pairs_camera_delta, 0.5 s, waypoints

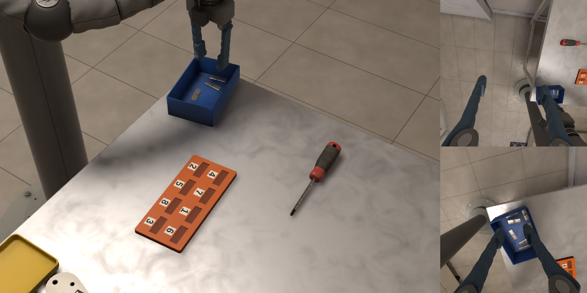R -20 -200 1562, 1 69 73, 79 44 -42, 46. L 254 -401 1455, 2 69 73, -61 58 -54, 124. Camera 1886, -2 -69 -73

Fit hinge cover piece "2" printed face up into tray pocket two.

R: position x=+6 y=+43 z=+40 rotation rx=-0.2 ry=-0.1 rz=-0.5 grip=-10 | L: position x=+0 y=+0 z=+0
